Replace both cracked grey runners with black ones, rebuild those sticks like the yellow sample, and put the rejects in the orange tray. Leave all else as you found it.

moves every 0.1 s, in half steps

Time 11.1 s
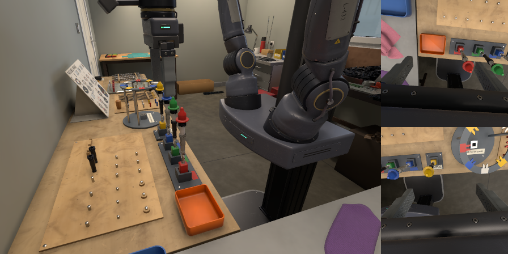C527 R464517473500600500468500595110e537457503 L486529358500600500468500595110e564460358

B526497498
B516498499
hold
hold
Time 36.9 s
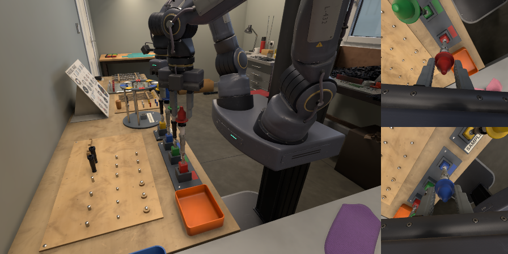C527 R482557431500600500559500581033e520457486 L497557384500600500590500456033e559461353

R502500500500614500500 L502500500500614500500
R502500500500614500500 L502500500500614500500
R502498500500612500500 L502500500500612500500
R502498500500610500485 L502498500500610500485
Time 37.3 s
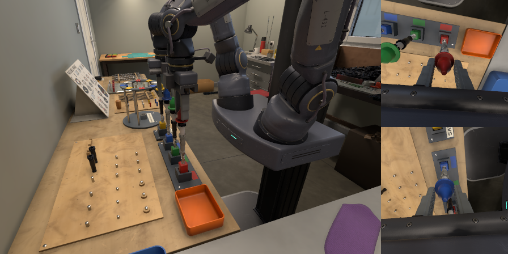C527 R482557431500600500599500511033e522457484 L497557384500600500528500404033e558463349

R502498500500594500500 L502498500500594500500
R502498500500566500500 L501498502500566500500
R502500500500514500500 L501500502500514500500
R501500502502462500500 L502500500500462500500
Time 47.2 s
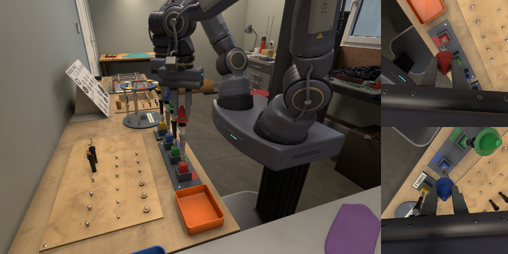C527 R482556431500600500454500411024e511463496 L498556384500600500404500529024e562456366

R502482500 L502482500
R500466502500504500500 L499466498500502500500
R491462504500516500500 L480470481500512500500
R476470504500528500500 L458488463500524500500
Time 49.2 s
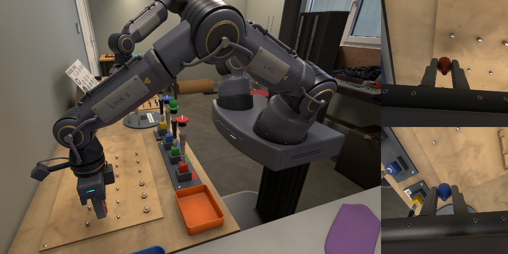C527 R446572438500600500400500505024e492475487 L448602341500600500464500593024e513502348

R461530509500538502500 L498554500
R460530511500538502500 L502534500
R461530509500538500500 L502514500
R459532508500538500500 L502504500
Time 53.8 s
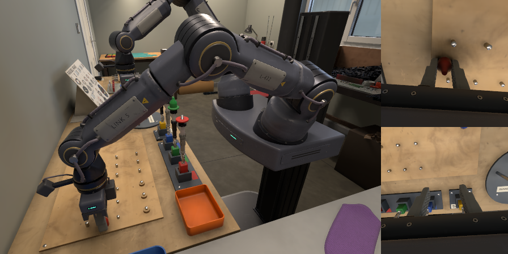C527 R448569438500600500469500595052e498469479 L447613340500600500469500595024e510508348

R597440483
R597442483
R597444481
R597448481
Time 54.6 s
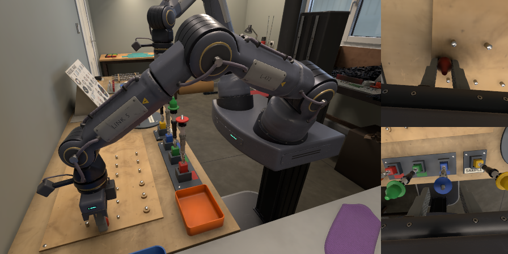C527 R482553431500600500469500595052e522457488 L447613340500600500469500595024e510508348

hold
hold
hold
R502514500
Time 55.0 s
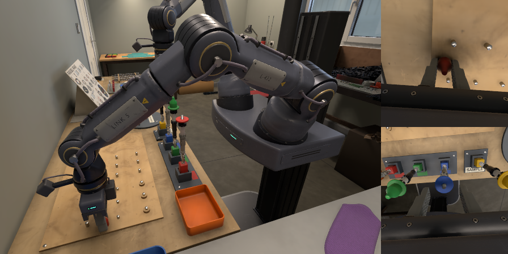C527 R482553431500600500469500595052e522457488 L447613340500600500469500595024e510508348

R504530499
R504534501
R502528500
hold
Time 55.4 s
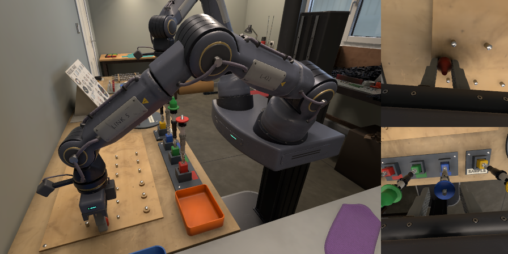C527 R483560431500600500469500595052e519458486 L447613340500600500469500595024e510508348

R502504500
hold
R501500502500500500482 L502498500500502500511
hold
R502498500 L502498500500500500500
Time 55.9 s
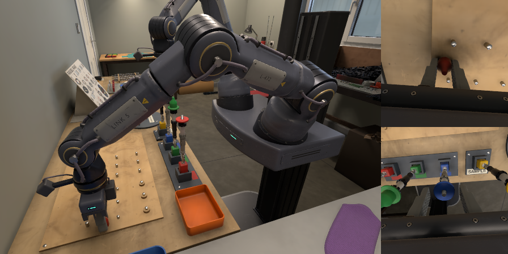C527 R482560431500600500469500595046e519458486 L447613340500600500470500595024e510508347

hold
hold
hold
R502494500 L502492500
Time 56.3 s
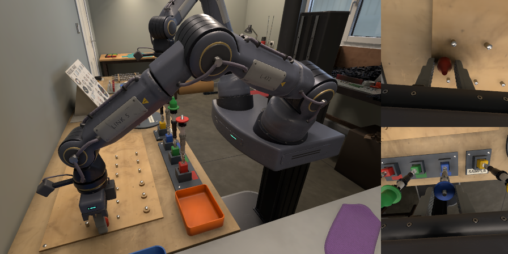C527 R483560431500600500469500595037e519458486 L447613340500600500470500595035e510508348

R502484500500500502496 L502480500
R502472500 L501462502
R501460502 L501446502
R486466507 L505430514500500500503
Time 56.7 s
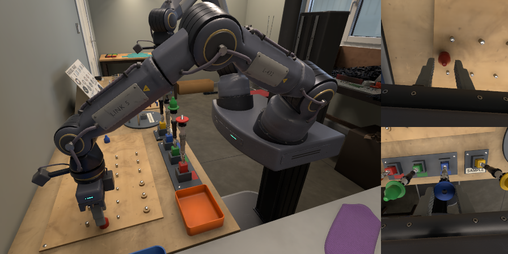C527 R482553431499600500469500595037e521457488 L447604340500600500470500595035e512503348

R458484519 L514416534
R436514527 L525416560
R429546530 L532428578
R429566528 L536440587500500500503
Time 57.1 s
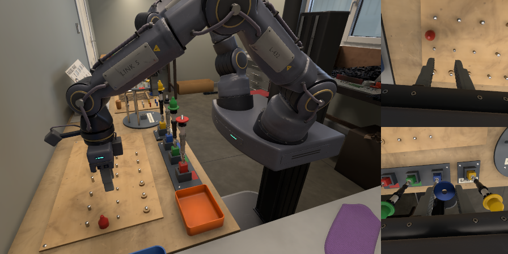C527 R471557435500600500469500595037e516459486 L451589351499600500470500595035e518489353

R431572528 L537446591500500500503
R431572528 L539448594500500498503
R429574530 L540446596
R431570528 L539448592
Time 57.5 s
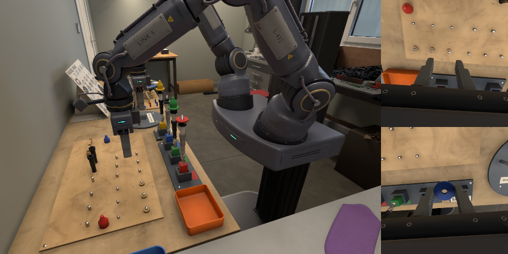C527 R453575442500600500469500595037e503466482 L460577373500600500470500595038e525477362

R431570528 L539448594500500500500
R432570527 L539448594
R429572528 L539448594
R436578526 L540450596
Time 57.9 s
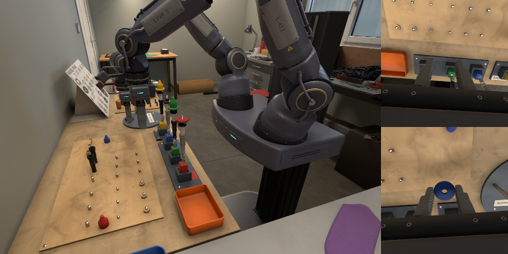C527 R438590448500600500469500595037e489477479 L468566393500600500470500595038e532469370

R448584520 L539452594
R464588514 L540452596
R484584506e456562493 L541454594
R496568501 L541458594
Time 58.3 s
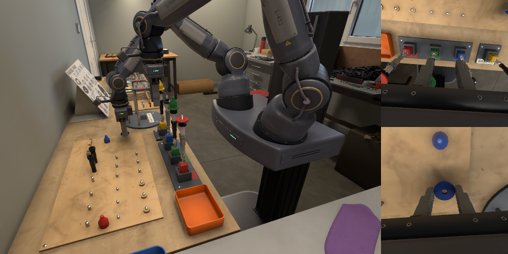C527 R432607451500600500469500595037e478491478 L475557411500600500470500595038e537464378

R500544500 L540460596
R502524499 L535472585
L528492562
L518504535
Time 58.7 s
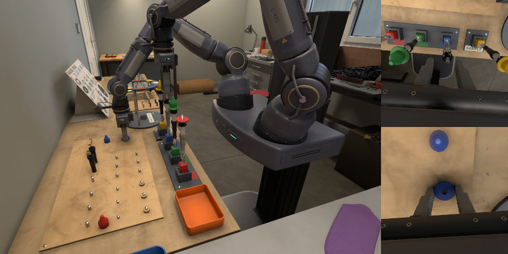C527 R432613451500600499469500595037e476495477 L482552430500600500470500595038e540463386

L509504515
L503500503
hold
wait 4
L503498497
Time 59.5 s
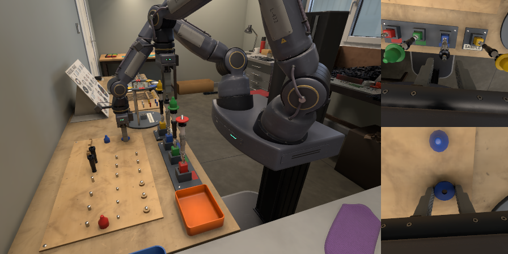C527 R432613451500600500469500595037e476495477 L483553431500600500470500595038e539463387

hold
L502498499
hold
L502500500
L502512500
L502526500
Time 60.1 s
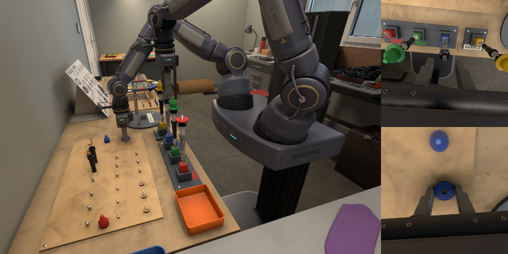C527 R432613451500600500469500595037e476495477 L483554431500600500470500595038e539463387

L502540500
L502546499
L502538499
L502524499
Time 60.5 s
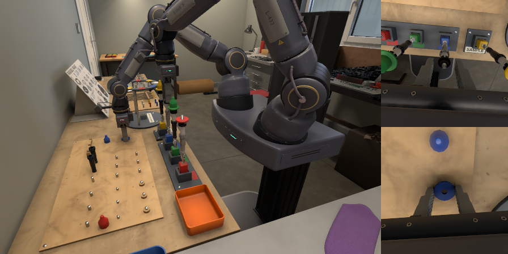C527 R432613451500600500469500595037e476495477 L483562431500600500470500595038e536465389

L502510499
hold
hold
R502498500500500500511 L502498499500500500481
hold
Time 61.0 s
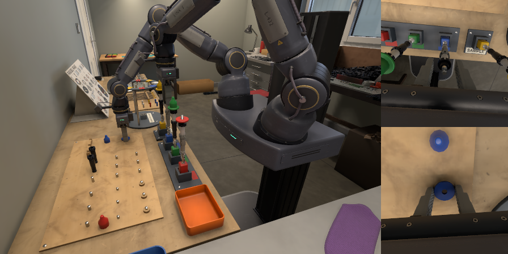C527 R432613451500600500469500595037e476495477 L483564431500600500470500595038e536465389

hold
hold
hold
hold
L502496500
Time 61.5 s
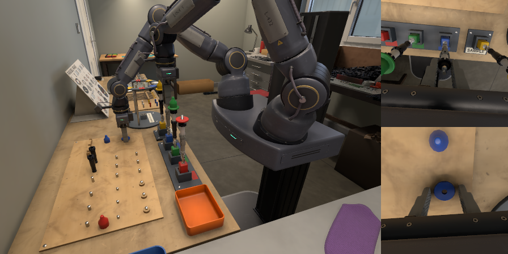C527 R432613451500600499469500595048e476495477 L483564431500600500470500595023e535465389

L502484500
L502468499
R502490499 L502448499
R502482499 L501440494
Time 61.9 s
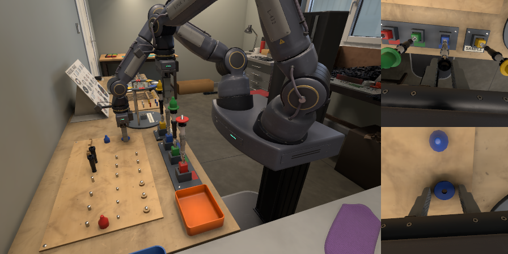C527 R431612451500600499469500595048e476495477 L482556431500600500470500595023e538464388

R502470499 L487458470
R504460499500500500479 L473492442
R514436493 L463528425
R528414488 L461556425
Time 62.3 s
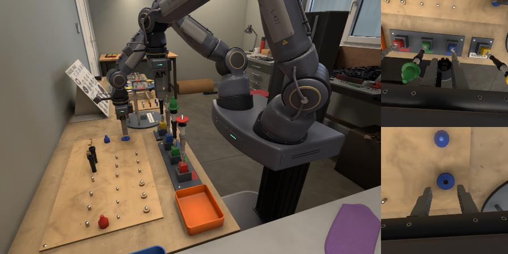C527 R433602450500600499469501595037e480489478 L476557419501600500470500595023e537464383

R543406484 L464570427
R554412480 L464572427
R561418476 L462570427e456536469
R566418475 L462572427
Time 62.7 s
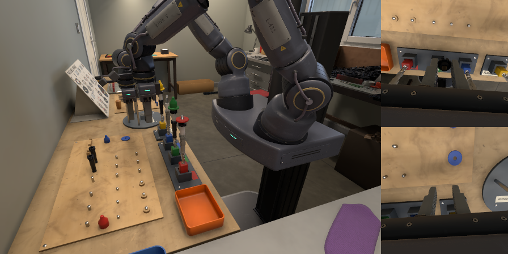C527 R444584446499600499469500595027e492475480 L468572404501600500470500595023e529470377

R568418473 L462572427
R568420473 L462570427
R568424475 L464568429
R568424473 L464572429
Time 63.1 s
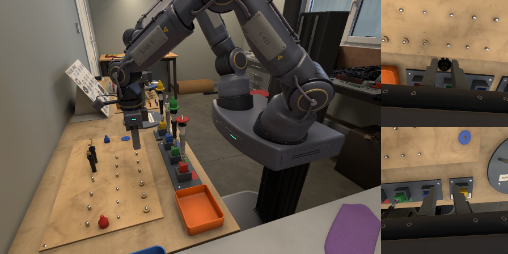C527 R457569441499600499469500595027e506464483 L461586390501600500470500595023e520479371

R573426472 L468578437
R575432471 L474586448
R579440470 L485588470
R579454470 L493584486
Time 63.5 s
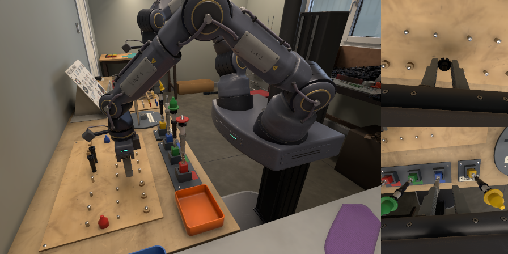C527 R475553434499600499469500595027e518458488 L455606379501600500470500595023e511492367

R567478477 L499562496
R546502482 L500536500
R523508491 L502514500
hold
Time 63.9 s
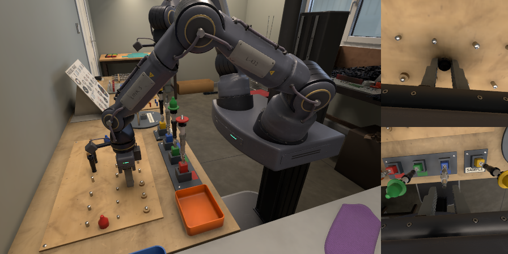C527 R483553431500600500469500595027e522457489 L454613379500600500470500595023e508498367

L502500500
L502500500
R502502500
R500518500
R500538500
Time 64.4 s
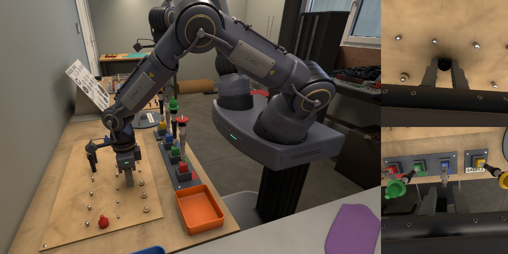C527 R483554431500600499469500595027e521457488 L454613379500600500470500595023e508498367

R502560500
R502568499
R502558499
R502536500
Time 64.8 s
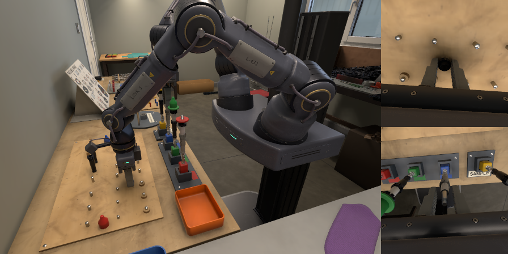C527 R482567431500600500469500595027e515459483 L454613379500600500469500595023e508498367

R502516500
R502504500
hold
R502498500500500500483 L502500500500500500511
hold
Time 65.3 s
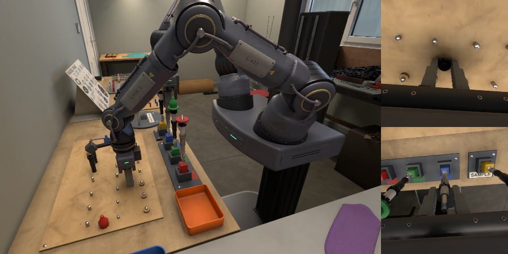C527 R483570431500600499469500595027e514460482 L454613379500600500469500595023e508498367

hold
hold
hold
hold
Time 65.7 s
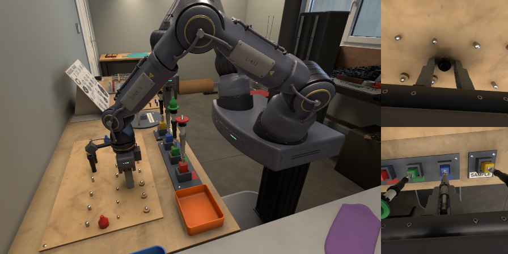C527 R483570431500600500469500595014e514460482 L454614379500600500469500595034e507498367

R502496500 L502496500
R502486500 L502490500
R502472500500500500496 L502482500
R502456500 L502470500
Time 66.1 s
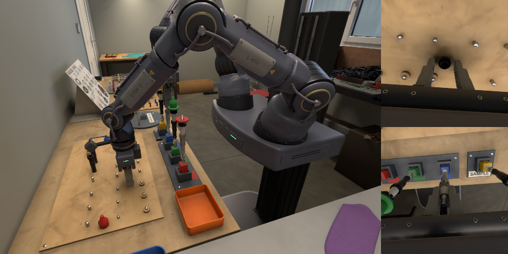C527 R482566431500600500469500595013e516459483 L454611379500600500469500595034e508497367

R502440500 L503458503
R502428499 L509434515
R499424504 L516414529
R484430525 L524408543
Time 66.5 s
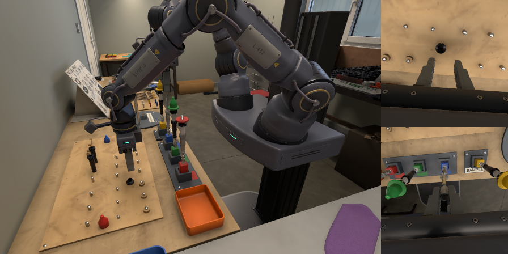C527 R482553431500600499469501595013e522457489 L456599382500600500469500595034e513488368

R466440547 L532412555
R450464568 L536416562
R443486581 L538418565
R440498584 L538420565
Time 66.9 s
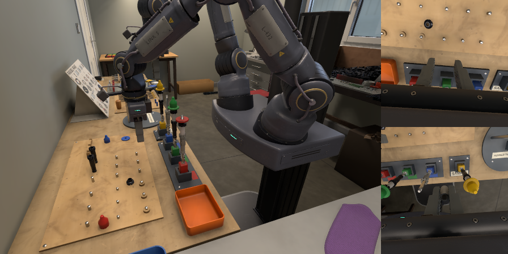C527 R472544444500600499469501595013e525457495 L463581394500600500470500595034e523476373

R441502580 L538422565
R439504580 L537422567
R439504582 L539424569
R441504582 L541428570
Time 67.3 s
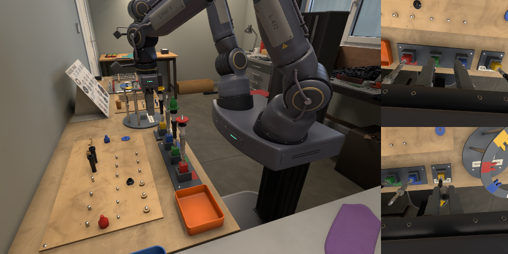C527 R459545462501600499469501595013e523458497 L470564409500600500469500595034e532468379

R447504575 L544434573
R456502561 L546440579
R468500546 L545454579
R484500523 L536478562
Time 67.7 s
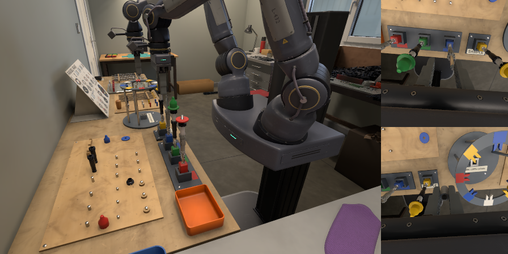C527 R449546476500600499469501595013e519460498 L480552427500600500470500595034e539463384

L527502542e499500512
L516508520
hold
R502498499
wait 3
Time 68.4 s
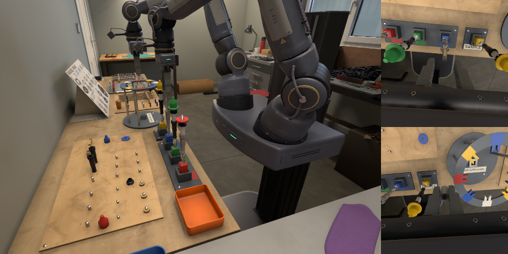C527 R448546476500600500469500595013e519460498 L483553431500600500469500595034e539463386

hold
R503496497
hold
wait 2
L502516499
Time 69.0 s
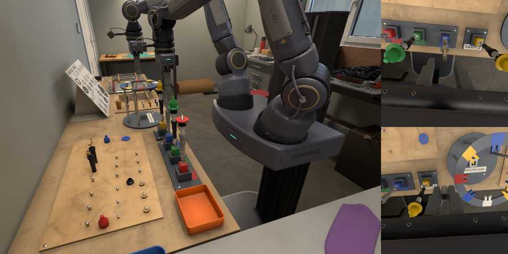C527 R448546476500600500469500595013e519460498 L483553431500600500469500595034e539463386

L502534500
L502556499
L502572499
L502572499
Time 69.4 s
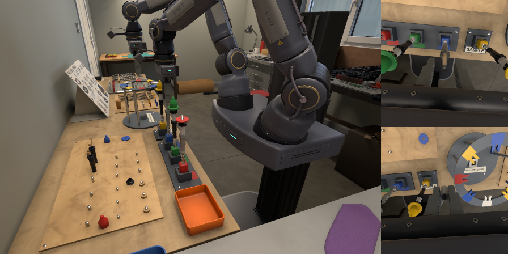C527 R448546476500600500469500595013e519460498 L482564431500600500470500595034e535466388

L504564499
L502546499
L502530499
hold
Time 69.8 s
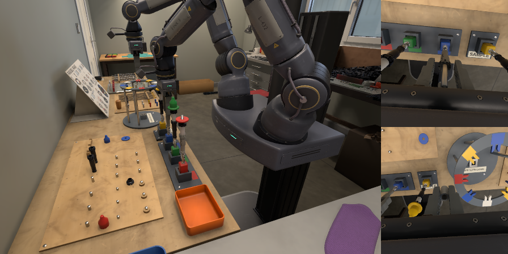C527 R448546476500600500469500595013e519460498 L482574431500600500469500595034e531469391

L502502499
hold
L502498500500500500483
hold
hold
